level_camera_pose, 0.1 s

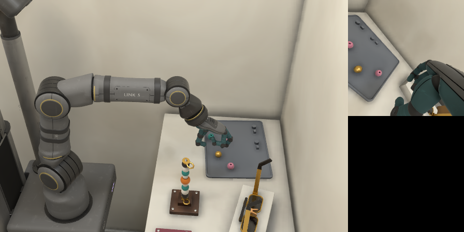R 108 877 899, -3 100 -7, 100 2 -8, 24, tips 14 14 91, 13 65 92, 5 36 62. Base. Camera 1824, 0 65 76, 100 0 0
R527719475497600493600502492024t500500500i500500500m500500500 B500500500

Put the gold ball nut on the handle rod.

R533730484499600497599501513024
